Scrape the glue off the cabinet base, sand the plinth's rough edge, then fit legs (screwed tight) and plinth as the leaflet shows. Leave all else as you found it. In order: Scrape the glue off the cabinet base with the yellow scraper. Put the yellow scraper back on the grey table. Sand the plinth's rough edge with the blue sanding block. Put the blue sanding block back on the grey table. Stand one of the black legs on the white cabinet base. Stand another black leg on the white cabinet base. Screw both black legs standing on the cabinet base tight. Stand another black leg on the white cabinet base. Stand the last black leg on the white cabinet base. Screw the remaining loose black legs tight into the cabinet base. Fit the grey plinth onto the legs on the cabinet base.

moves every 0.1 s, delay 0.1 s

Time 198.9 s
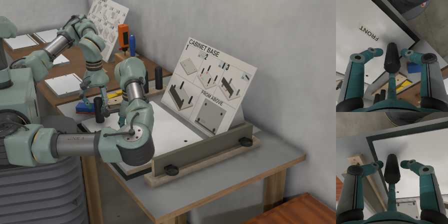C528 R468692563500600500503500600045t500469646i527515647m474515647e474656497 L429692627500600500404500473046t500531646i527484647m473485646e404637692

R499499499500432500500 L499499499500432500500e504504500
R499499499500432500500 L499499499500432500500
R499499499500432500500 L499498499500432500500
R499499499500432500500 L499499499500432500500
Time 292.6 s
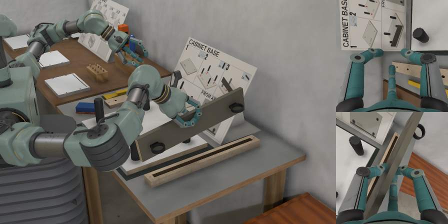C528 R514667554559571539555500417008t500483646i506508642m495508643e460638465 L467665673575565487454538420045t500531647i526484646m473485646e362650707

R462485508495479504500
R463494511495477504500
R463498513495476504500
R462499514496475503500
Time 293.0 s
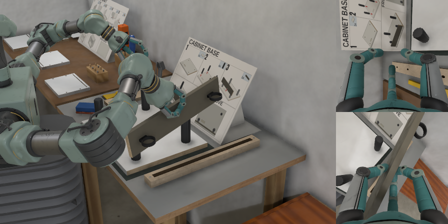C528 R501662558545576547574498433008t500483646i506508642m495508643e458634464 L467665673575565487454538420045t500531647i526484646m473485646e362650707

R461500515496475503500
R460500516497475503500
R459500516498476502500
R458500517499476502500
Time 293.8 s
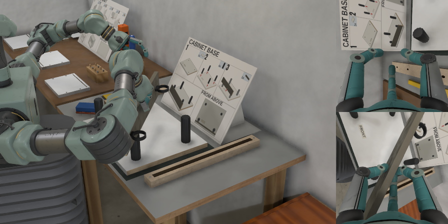C528 R474664571509580559599500484008t500483646i506508642m495508643e461635468 L467665673575565487454538420045t500531647i526484646m473485646e362650707

R458501520503475502500
R459501520503476502500
R460500519505476501500
R461500519506476501500
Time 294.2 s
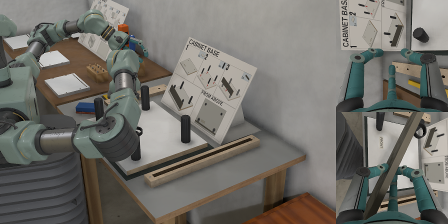C528 R460665579490578562599502512008t500483646i506508642m495508643e465637474 L467665673575565487454538420045t500531647i526484646m473485646e362650707

R462500519507476501500
R463501519507476501500
R465504519507477502500
R473514514505482501500
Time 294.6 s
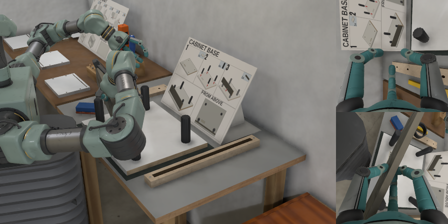C528 R447665587472573562592501540008t500483646i506508642m495508643e469642482 L467665673575565487454538420045t500531647i526484646m473485646e362650707

R483524509504489501500
R492526503502495500500
R496521499
R499511498e500505500
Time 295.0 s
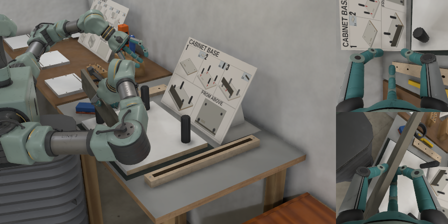C528 R441673591464571561586500552008t500483646i506508642m495508643e471649488 L467666673575565487454538420045t500531647i526484646m473485646e362650707

hold
hold
R499498499
hold
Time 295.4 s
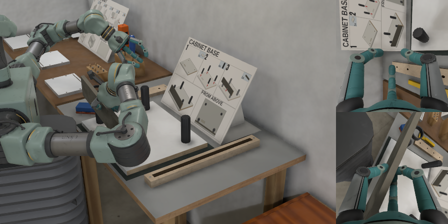C528 R441675590464571561586500552008t500483646i506508642m495508643e471650487 L467665673575565487454538420045t500531647i526484646m473485646e362650707

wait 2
R500501499498499500500
R501503500496499499500
R501504502494498498500
R501504502494498498500
R501504502494498498500
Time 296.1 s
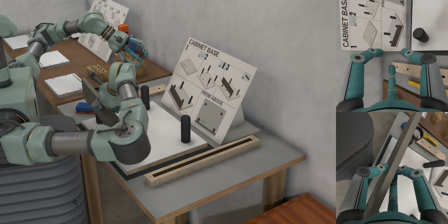C528 R441676591464573558585501552008t500483646i506508642m495508643e472649489 L467665673575565487454538420045t500531647i526484646m473485646e362650707

R501504501494498498500
R500504501
R500503500
R499503499
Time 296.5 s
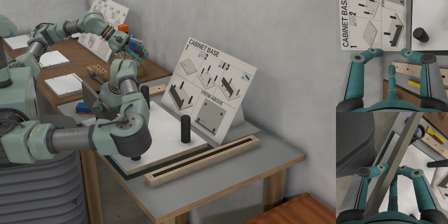C528 R442679592464578551584503554008t500483646i506508642m495508643e472647493 L467665673575565487454538420045t500531647i526484646m473485646e362650707

R499503498
R499504498
R499505498
R499506499
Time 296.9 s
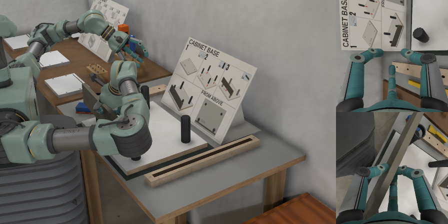C528 R442680592464578551584503554008t500483646i506508642m495508643e472647493 L467665673575565487454538420045t500531647i526484646m473485646e362650707

R499508499
R499513499
R499518498
R499522498
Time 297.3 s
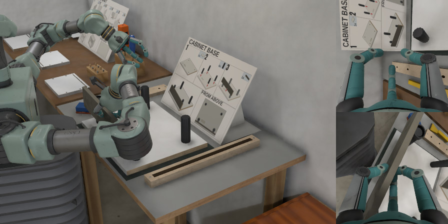C528 R442684592464578551584503554008t500483646i506508642m495508643e473650493 L467665673575565487454538420045t500531647i526484646m473485646e362650707

R499523498
R499520499
R499516499
R499512499
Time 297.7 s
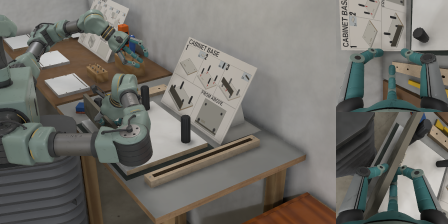C528 R442692592464578551584503554008t500483646i506508642m495508643e473655493 L467665673575565487454538420045t500531647i526484646m473485646e362650707

R499508499
R499505498
R499501498
hold
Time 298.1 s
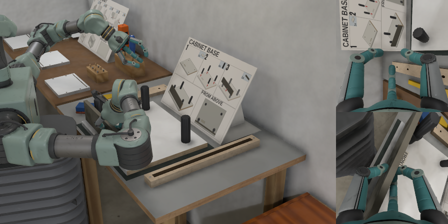C528 R442696592464578551584503554008t500483646i506508642m495508643e473657493 L467665673575565487454538420045t500531647i526484646m473485646e362650707

hold
hold
R499501499t500512494i491492494m509492493
Rt500500501i499500500m501500500
R499501499t500499500i501501500m499501500
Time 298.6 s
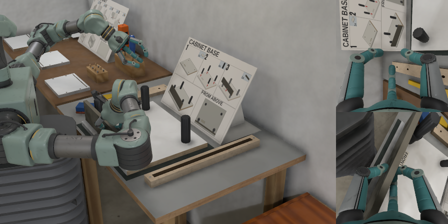C528 R442696592464578551584503554008t500483646i506508642m495508643e473657492 L467665673575565487454538420045t500531647i526484646m473485646e362650707

Rt500498500i502501500m498501500
Rt500497499i503501500m497501500
Rt500497500i503501500m497501500
Rt500497500m497501500
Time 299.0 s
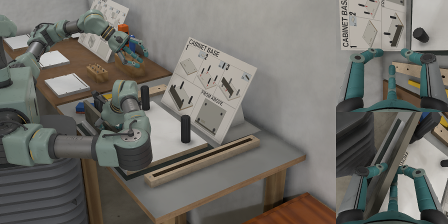C528 R442696592464578551584503554014t500480647i509510643m493510643e473657492 L467666673575565487454538420045t500531647i526484646m473485646e362650707

Rt500499500
Rm499500500
Rt500501500
Rt500493500i510504502m489504502
R499498499t500492500i513504503m486505503
R499497499i513504503m486504503
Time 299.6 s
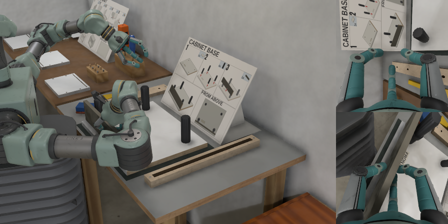C528 R442696592464578551584503554022t500477647i512511644m489511644e473657492 L467665673575565487454538420045t500531647i526484646m473485646e362650707

Rt500497500m491502502
R499492499i505501501
R499483499t500499500
R501469497m498500500
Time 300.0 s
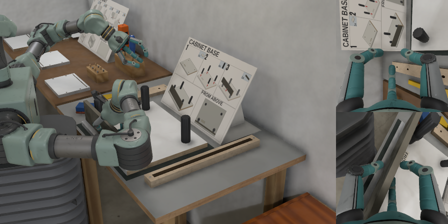C528 R442695592464578551584503554043t500470647i525515646m475515647e473657493 L467665673575565487454538420045t500531647i526484646m473485646e362650707

R503456493
R508452483
R514456469
R520464456
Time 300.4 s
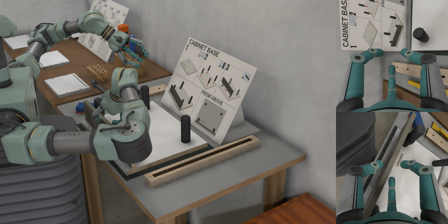C528 R443683590464578551584503554045t500469647i526515647m473515647e472650491 L467665674575565487454538420045t500531647i526484646m473485646e362650707

R524470448
R523474449e484489456
R520478456
R514484469
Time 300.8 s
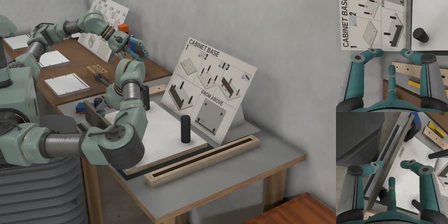C528 R450673574464578551584503554046t500469647i526515647m473515647e467646477 L467665673575565487454538420045t500531647i526484646m473485646e362650707

R508491482
hold
hold
hold
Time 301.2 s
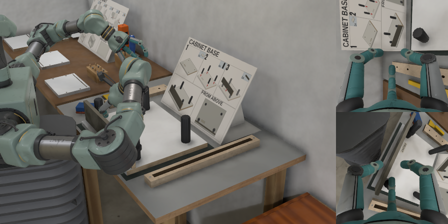C528 R453669566464578551584503554046t500469647i526515647m473515647e464644470 L467665673575565487454538420045t500531647i526484646m473485646e362650707

hold
hold
hold
hold
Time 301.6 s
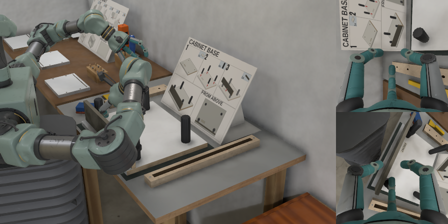C528 R453669566464578551584503554046t500469647i526515647m473515647e464644470 L467665673575565487454538420045t500531647i526484646m473485646e362650707

hold
hold
hold
hold
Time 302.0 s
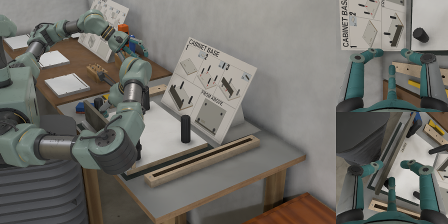C528 R453669566464578551584503554046t500469647i526515647m473515647e464644470 L467665673575565487454538420045t500531647i526484646m473485646e362650707

done
